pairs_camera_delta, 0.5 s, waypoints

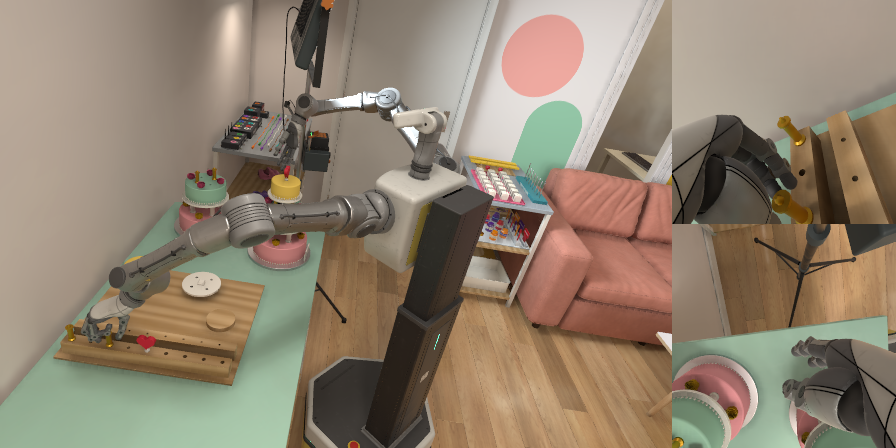R -261 -306 1814, -74 56 -36, 18 68 71, 45, tips 26 88 116, 35 145 115, 6 155 121, -23 146 116. L -614 300 1192, -19 85 49, 95 2 33, 31, tips 15 -27 134, 26 -75 136, 7 -75 135, -11 -43 71. Base. Camera 1027, 15 -85 -50

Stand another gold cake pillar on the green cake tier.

R: position x=+0 y=+0 z=+1 grip=-1 thumb thumb_x=+0 thumb_y=+1 thumb_z=+0 middle middle_x=+0 middle_y=+0 middle_z=+0 ring ring_x=+0 ring_y=+0 ring_z=+0 | L: position x=+0 y=+0 z=+0 grip=-18 thumb thumb_x=+2 thumb_y=-8 thumb_z=+0 index index_x=+0 index_y=+11 index_z=+0 middle middle_x=+0 middle_y=+9 middle_z=+0 ring ring_x=+0 ring_y=+0 ring_z=+0 | base forward=+0 left=+0 turn_left=+0.0
